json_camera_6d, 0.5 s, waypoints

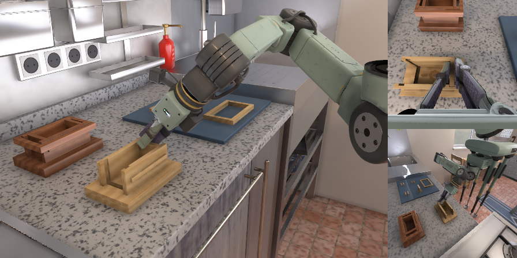R -97 21 693, -59 54 61, 50 -35 79, 9. Base. Camera 375, -1 -92 -40
{"arm": {"position": [-0.097, 0.021, 0.693], "rotation": [-0.638, -0.767, 0.063, 0.499, -0.350, 0.793], "gripper": 0.009}, "base": [0.000, 0.000, 0.000]}

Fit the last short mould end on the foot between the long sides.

{"arm": {"position": [-0.096, 0.024, 0.694], "rotation": [-0.638, -0.767, 0.069, 0.499, -0.343, 0.796], "gripper": 0.023}, "base": [0.000, 0.000, 0.000]}
